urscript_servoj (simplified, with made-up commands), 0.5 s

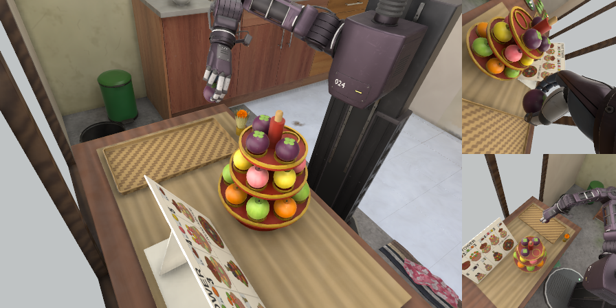R joints 124 64 -113 117 94 -50 -14, 488 -187 274, 31 -17 -94, 48 88 0, 44, tips 13 9 105, 20 66 105, 6 66 105, -8 35 49, -18 35 44. Torso joints 647. Base. Camera 903 325 659, -51 -53 -67, -75 66 6
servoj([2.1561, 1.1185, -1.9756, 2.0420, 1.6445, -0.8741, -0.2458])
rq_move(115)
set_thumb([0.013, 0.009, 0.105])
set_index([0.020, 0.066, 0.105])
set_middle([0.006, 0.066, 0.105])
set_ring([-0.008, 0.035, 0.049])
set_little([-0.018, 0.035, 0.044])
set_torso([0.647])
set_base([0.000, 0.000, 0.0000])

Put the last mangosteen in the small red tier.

servoj([2.1815, 0.8854, -1.8474, 2.0995, 1.8743, -0.8461, -0.3551])
rq_move(161)
set_thumb([0.013, 0.017, 0.104])
set_index([0.020, 0.062, 0.104])
set_middle([0.006, 0.062, 0.104])
set_ring([-0.008, 0.035, 0.048])
